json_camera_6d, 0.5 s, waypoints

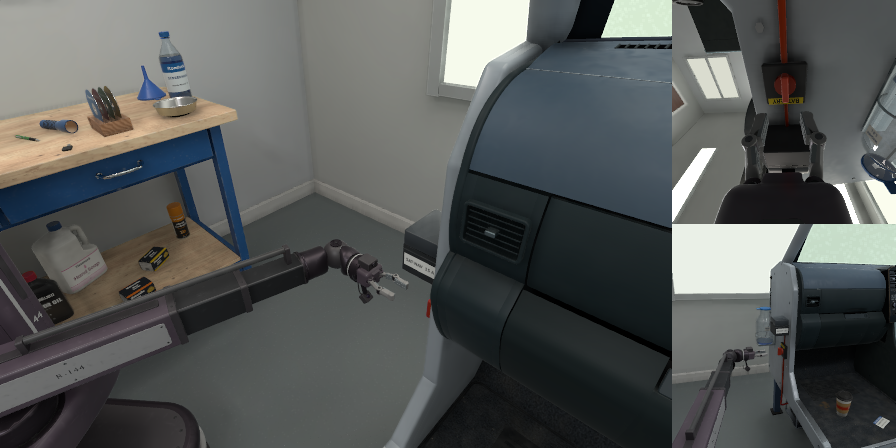R 136 147 837, 69 36 -63, 72 -40 56, 36. Camera 1270, -5 -84 -54
{"arm": {"position": [0.136, 0.147, 0.837], "rotation": [0.052, 0.842, 0.537, 0.722, -0.403, 0.562], "gripper": 0.036}}

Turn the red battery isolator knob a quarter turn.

{"arm": {"position": [0.187, 0.172, 0.793], "rotation": [0.056, 0.841, 0.538, 0.716, -0.409, 0.565], "gripper": 0.036}}
